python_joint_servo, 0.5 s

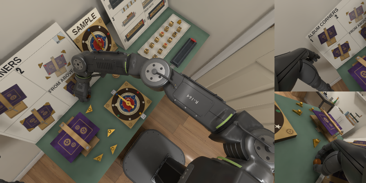R joints 81 11 -110 37 141 -70 -97, 594 -61 12, 0 0 -100, -32 95 0, 11, tips 13 27 104, 20 52 105, 4 50 105, -8 34 48, -18 34 43. L joints 123 58 -112 116 76 -68 61, 524 223 255, 0 0 -100, -100 0 0, 81, tips 13 10 103, 18 -89 104, 3 -90 105, -11 -90 102, -24 -88 86. Torso joints 679. Base. Camera 347 -50 685, 11 -26 -96, -78 -62 8
right.servo_j([1.420, 0.191, -1.916, 0.643, 2.469, -1.226, -1.690])
right.gripper.move(0.011)
right.move_thumb(0.013, 0.027, 0.104)
right.move_index(0.020, 0.052, 0.105)
right.move_middle(0.004, 0.050, 0.105)
right.move_ring(-0.008, 0.034, 0.048)
right.move_little(-0.018, 0.034, 0.043)
left.servo_j([2.149, 1.011, -1.954, 2.025, 1.332, -1.195, 1.067])
left.gripper.move(0.081)
left.move_thumb(0.013, 0.010, 0.103)
left.move_index(0.018, -0.089, 0.104)
left.move_middle(0.003, -0.090, 0.105)
left.move_ring(-0.011, -0.090, 0.102)
left.move_little(-0.024, -0.088, 0.086)
torso.move(0.679)
base.move(0.000, 0.000, 0.000)

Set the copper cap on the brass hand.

right.servo_j([1.456, 0.227, -1.912, 0.718, 2.461, -1.214, -1.644])
right.gripper.move(0.000)
right.move_thumb(0.015, 0.041, 0.100)
right.move_index(0.019, 0.044, 0.103)
right.move_middle(0.004, 0.043, 0.102)
right.move_ring(-0.008, 0.035, 0.048)
right.move_little(-0.018, 0.035, 0.042)
